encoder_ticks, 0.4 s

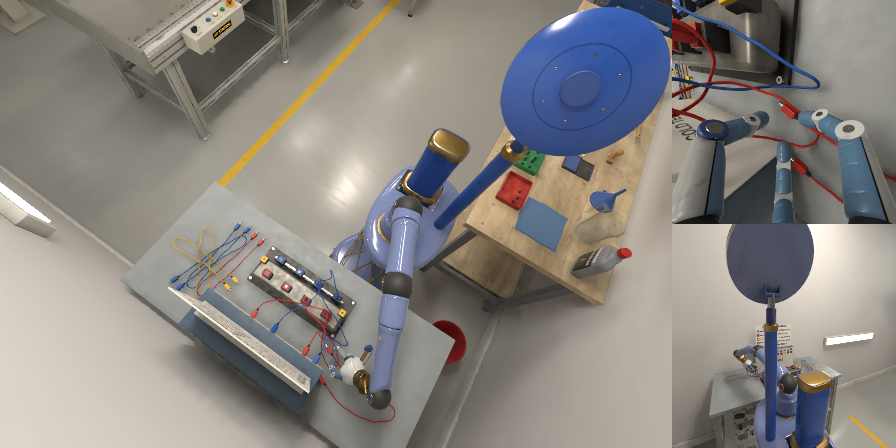R joints -15 65 11 51 -40 89 -30, 618 68 71, -13 -59 -80, 43 70 -58, 40, tips 0 -28 146, 24 14 147, -24 14 147. Torso joints 559. Base. Camera 661 -23 1315, -35 -15 -92, -54 84 7
1872,2790,2173,2626,1596,3063,1701,40,0,-28,146,24,14,147,-24,14,147,559,0,0,2048

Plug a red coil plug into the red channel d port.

1880,2814,2175,2626,1594,3039,1681,40,0,-28,146,24,13,147,-25,14,147,559,0,0,2048
